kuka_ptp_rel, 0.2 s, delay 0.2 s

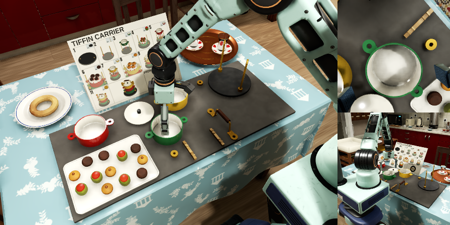R joints -30 44 -2 97 2 38 -34, 489 246 108, 1 0 -100, -87 49 -1, 138. Torso joints 391. Base. Camera -50 495 829, 58 -28 -76, -46 -89 -2

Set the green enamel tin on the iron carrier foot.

PTP_REL {A1 0.08, A2 2.91, A3 0.20, A4 -0.51, A5 -0.04, A6 -2.41, A7 0.11}
